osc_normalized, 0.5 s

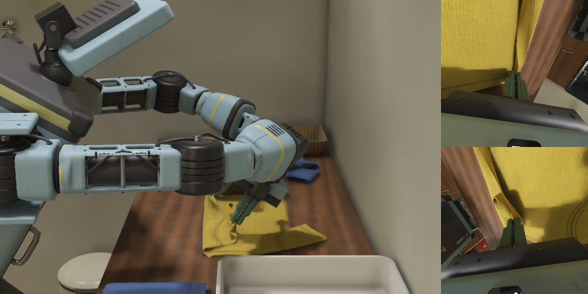R 518 -11 53, -53 8 -84, 84 -12 -54, 4. L 491 233 21, -63 9 -77, -76 11 64, 3. Base. Camera 329 -1363 649, 11 95 -30, 99 -12 -2

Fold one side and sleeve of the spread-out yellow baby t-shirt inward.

[0.086, -0.011, -0.094, 0.007, 0.143, -0.003, 0.90, 0.043, -0.011, -0.011, 0.000, 0.000, 0.000, 1.00, 0.000, 0.000, 0.000]
